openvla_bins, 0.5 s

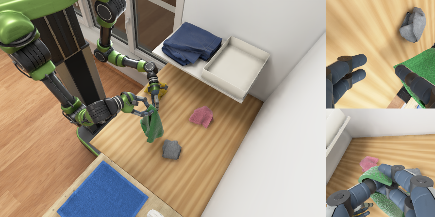R -62 5 946, 79 27 55, -20 96 -18, 0, tips 0 0 142, 12 5 148, -12 -5 144. L -42 -12 1291, 8 93 37, 19 35 -92, 39, tips 0 29 146, 12 -27 147, -12 -28 146. Base. Camera 1241, 5 -52 -85

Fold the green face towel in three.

128 133 129 145 117 168 0 128 128 128 128 128 128 128 128 128 128 128 128 128 128 128 79 128 128 128 128 128 128 128 128 128 128 128 128
